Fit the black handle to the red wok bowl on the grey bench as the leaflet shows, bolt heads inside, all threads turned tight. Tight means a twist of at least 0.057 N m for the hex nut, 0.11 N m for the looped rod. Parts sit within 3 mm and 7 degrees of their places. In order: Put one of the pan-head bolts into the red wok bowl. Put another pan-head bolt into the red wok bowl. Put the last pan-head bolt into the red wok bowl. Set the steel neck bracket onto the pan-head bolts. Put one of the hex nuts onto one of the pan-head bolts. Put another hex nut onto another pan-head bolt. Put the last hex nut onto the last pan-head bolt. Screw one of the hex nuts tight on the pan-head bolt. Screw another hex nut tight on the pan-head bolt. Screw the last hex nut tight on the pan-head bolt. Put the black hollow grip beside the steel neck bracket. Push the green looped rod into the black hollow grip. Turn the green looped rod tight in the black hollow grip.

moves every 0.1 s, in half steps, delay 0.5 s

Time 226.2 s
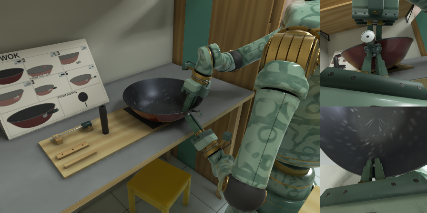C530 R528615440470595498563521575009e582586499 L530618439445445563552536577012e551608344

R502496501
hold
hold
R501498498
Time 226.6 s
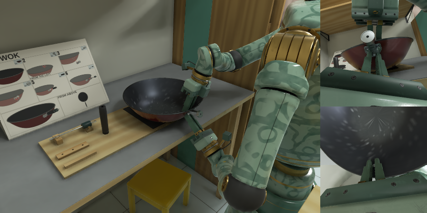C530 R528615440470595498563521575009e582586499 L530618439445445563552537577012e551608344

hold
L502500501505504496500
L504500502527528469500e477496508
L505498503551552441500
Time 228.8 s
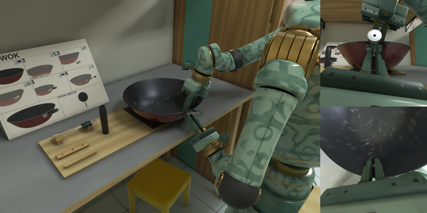C530 R528615440470595498563521575009e582586499 L530618439445445563571508570012e547608346

L497498496437436573500
L497498496440436570500
L499498497463460544500e521504491
L501500498490490511510
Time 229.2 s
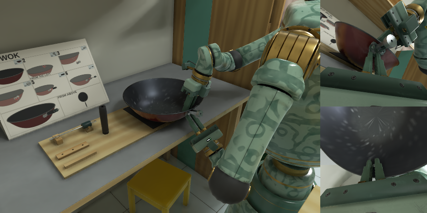C530 R528615440470595498562521575009e582586499 L531618439445445563584466543007e543607348

L502500501524526472505
L503500504551552441500
L504498505563564427500
L505498503561562431500e463492519
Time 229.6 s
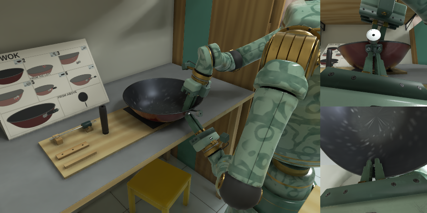C530 R528615440470595498563521575009e582586499 L530618439445444563559528576007e550608344

L504498502538540457500
L502500501510510489488
L501500498476474528500
L497500496449448559500
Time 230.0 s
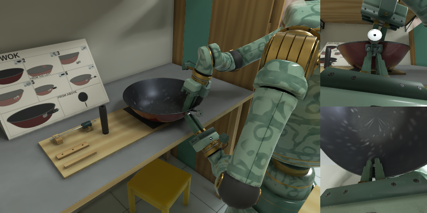C530 R528615440470595498563521575009e582586499 L530618439445445563571508570012e547608346

L497498496437436573500e533506481
L498498495439438569500
L499498497462460543500
L501498498490490511510
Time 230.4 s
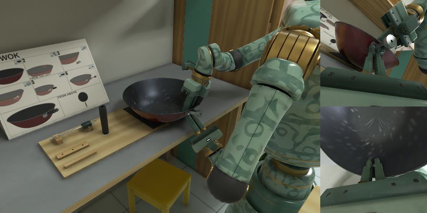C530 R528615440470595498563521575009e582586499 L531618439445444563584466543007e543607348

L504500502526524473505
L505500503551552441500e467496516
L504500505563564427500
L503498504561562431500
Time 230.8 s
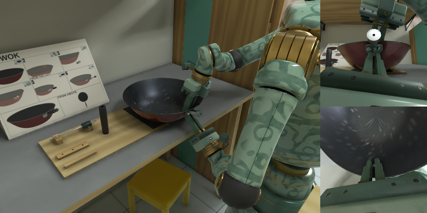C530 R528615440470595498563521575009e582586499 L530618439446445563559528575007e549608344

L502498501538540457500
L502500501510510489488
L500500500475474530500
L497500496448448561500e525504486
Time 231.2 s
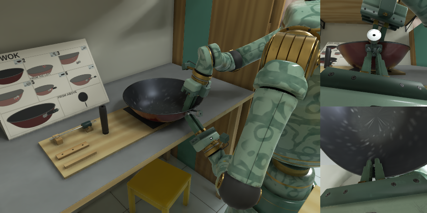C530 R528615440470595498563521575009e582586499 L530618439445445563571508569012e547608346

L497498496437436573500
L498498495439436569500
L499498497462460543500
L501498498492490511510e500500500
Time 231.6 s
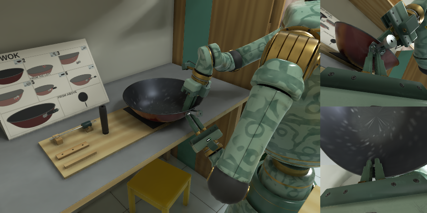C530 R528615440470595498563521575009e582586499 L531618439445445563584466543008e543607348

L504500502527526471505
L504500505551552441500
L504500505563564427500
L504498502561562431500e463492519
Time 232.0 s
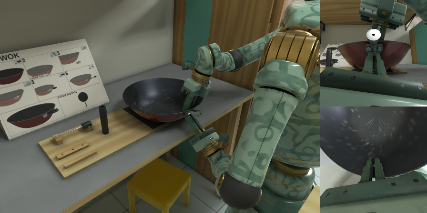C530 R528615440470595498563521575009e582586499 L530618439445445563559528576007e550608344

L502498501538540457500
L500498500508510489488
L500500500474474527500
L497500496449448559500
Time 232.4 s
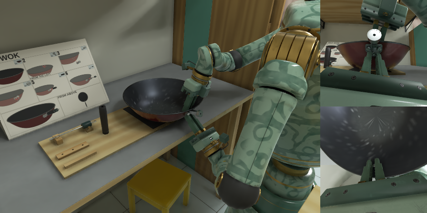C530 R528615440470595498563521575009e582586499 L530618439445445563567517573012e547608346

L497500496436436575500
L498498495439436572500e533506484
L499498497461460545500
L501498498490490511510
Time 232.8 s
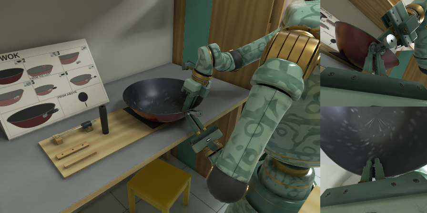C530 R528615440470595498562521575009e582586499 L531618439445445563584466543007e542607348

L502500501526524473505
L504500505551552441500
L504500505563566427500
L505498503561562431500e463492519
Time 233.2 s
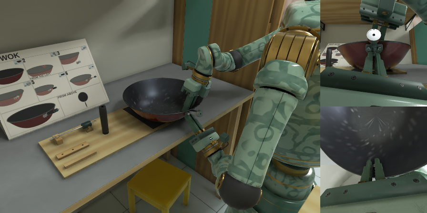C530 R528615440470595498563521575009e582586499 L530618439446445563559528576007e549608345

L504498502539540455500
L502498501510510489488
L498500499475474530500
L496500498449448559500
